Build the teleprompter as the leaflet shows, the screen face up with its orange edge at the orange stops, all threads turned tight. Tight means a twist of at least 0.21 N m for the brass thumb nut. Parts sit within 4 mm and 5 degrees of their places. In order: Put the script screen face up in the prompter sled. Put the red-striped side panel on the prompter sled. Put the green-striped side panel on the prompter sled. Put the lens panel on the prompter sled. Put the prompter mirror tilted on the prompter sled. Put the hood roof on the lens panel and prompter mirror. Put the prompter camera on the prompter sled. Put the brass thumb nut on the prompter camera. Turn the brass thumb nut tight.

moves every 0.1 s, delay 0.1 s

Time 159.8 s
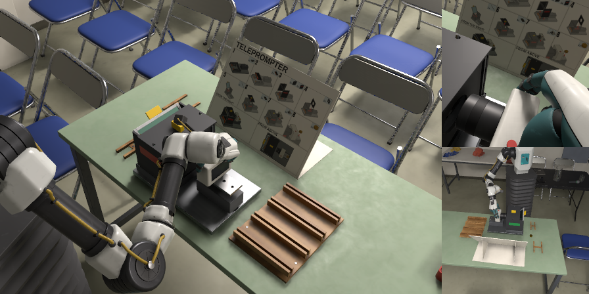C544 R494725474476593527569496573095t513491622i519601624m502600625r490542556l478542551e455696370

hold
R498501500
R498504500
R498507500
R499506500
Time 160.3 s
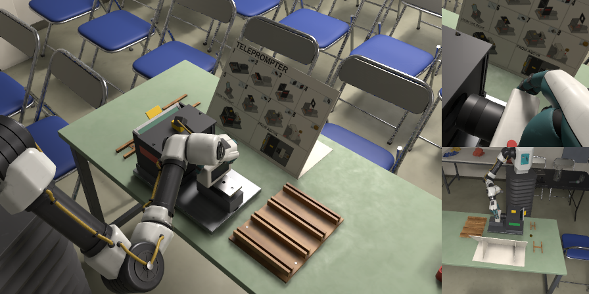C544 R493727474476593527569496573095t513491622i519601624m502600625r490542556l478542551e454696370

R499506500
R499505500
hold
R499499499
hold
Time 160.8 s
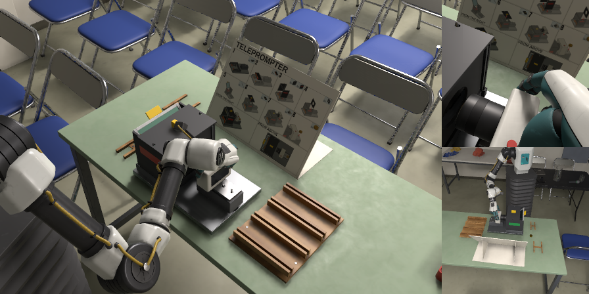C544 R493731474476593528569496573095t513491622i519601624m502600625r490542556l478542551e452698371

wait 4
R499498500
hold
hold
Rt496487496i501513496m500514498
Rt496484494i501516494m500517496
Rt496486495i502516494m500517496
R499501500499500500500t499492496i502511495m501511497
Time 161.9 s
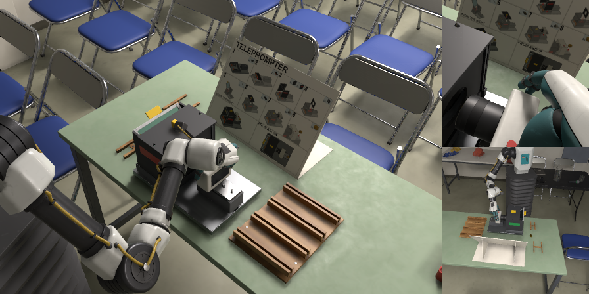C544 R493730474476593528569496573096t510478618i520613620m502614622r490542556l478542551e452698371

R499501500t501500501i501502500m501504501
Rt501504503m501502502
Rt501506503i501498501
Ri501500500m501500501
hold
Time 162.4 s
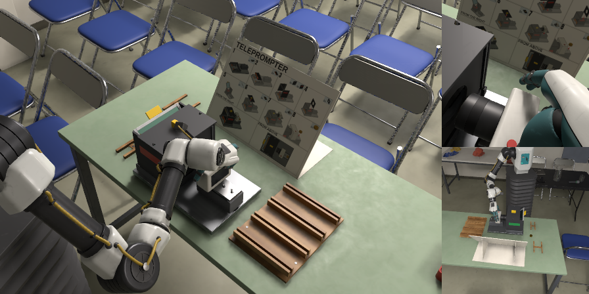C544 R493731474476593527569497573096t510478619i522617618m503621623r490542556l478542551e452698371

Rt502504502
Rt502505503
hold
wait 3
R499498502
hold
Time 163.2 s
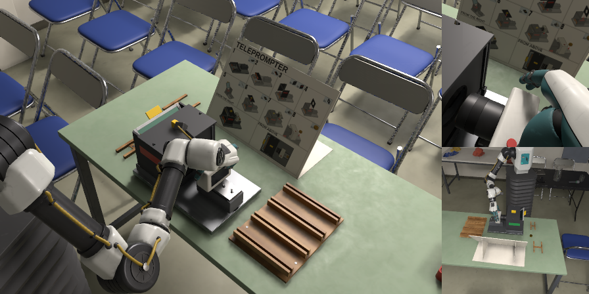C544 R493731474476593527569497573096t512483621i522618618m504621623r490542556l478542551e452698371

hold
hold
R500490500
R502479498
R505465496500501499500
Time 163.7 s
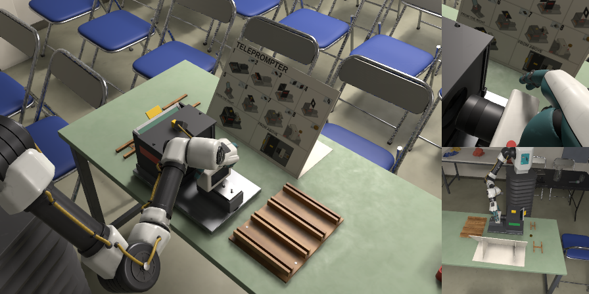C544 R494729474476593527569497573096t512483621i522618618m504621623r490542556l478542551e453698371

R507456495499503499500
R512449495497508499500
R516447496496511499500
R516450497496512498500
R514457497496511498500
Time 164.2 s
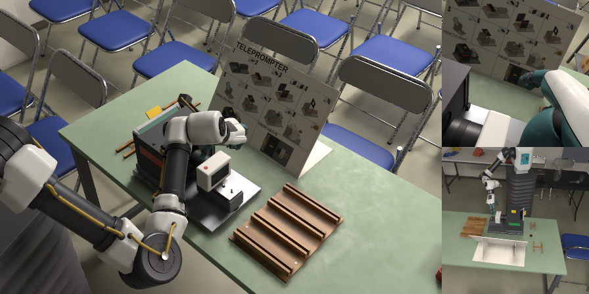C544 R499708471480595526576498565096t512484621i522618618m504621623r490542556l478542551e464687369

R510468498497509499500
R507479499498506499500
hold
R500495500
hold
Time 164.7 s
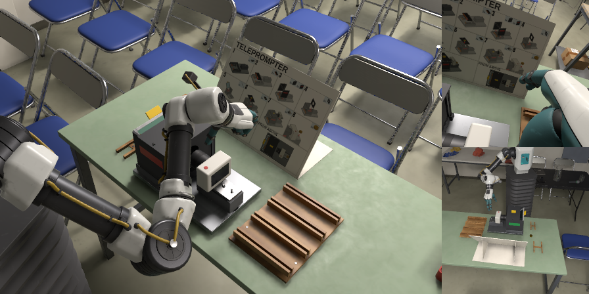C544 R504697471485596525582499557096t512484621i522618618m504621623r490542556l478542551e469682372

hold
hold
B503502504
B510509516
B520519533
R497500507499500500500 B530529550
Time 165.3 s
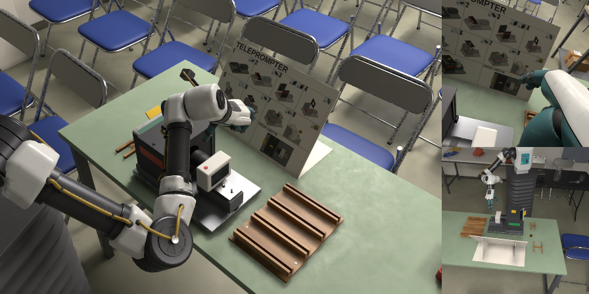C544 R501697476484596525581498559096t512484621i522618618m504621623r490542556l478542551e469682376

R496500510 B537536561
R497500508 B541540568
B541541569
B538539565
B532532555
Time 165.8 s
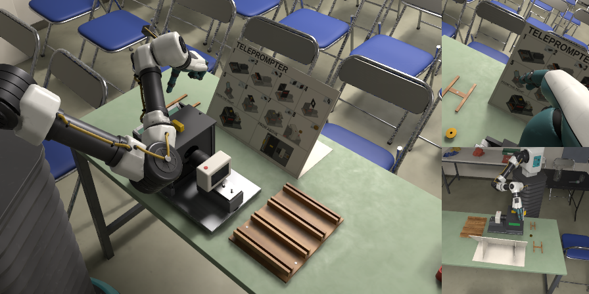C544 R468697533479596519565499576096t512484621i522618618m504621623r490542556l478542551e461683424

B524523540
B514513523
hold
hold
hold
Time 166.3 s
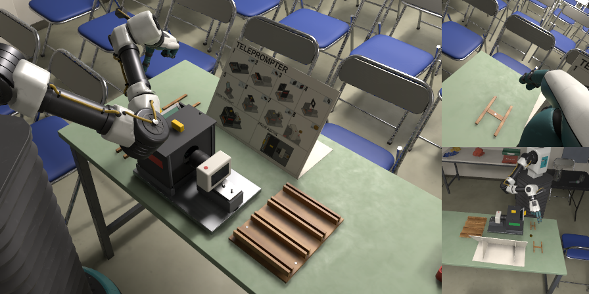C544 R450697554477596517557499582096t512484621i522618618m504621623r490542556l478542551e453680448

hold
hold
hold
hold
hold
